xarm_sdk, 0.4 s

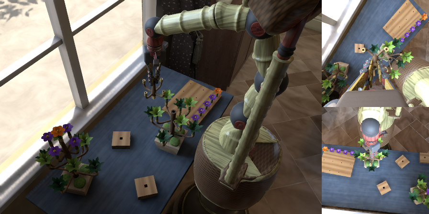R 472 42 477, 0 1 -100, -73 -68 -1, 12. Base. Camera -83 839 1390, 36 -56 -75, -82 -56 3
arm.set_servo_cartesian([472.2, 42.0, 477.2, -179.5, 0.4, -47.3])
arm.set_gripper_position(80)
base.move(0.0, 0.0, 0.0)

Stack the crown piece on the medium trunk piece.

arm.set_servo_cartesian([393.6, 13.6, 468.3, -180.0, 0.4, -35.9])
arm.set_gripper_position(0)
base.move(0.0, 0.1, 0.0)
